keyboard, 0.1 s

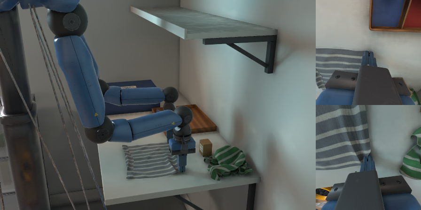R 86 692 1134, -1 100 0, 98 1 20, 2. L 48 692 1377, -1 100 0, 100 1 7, 3. Base. Camera 709, 0 35 94, 100 1 0

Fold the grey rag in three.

R> d8 w2 x1 L> d5 w2 q1 x3
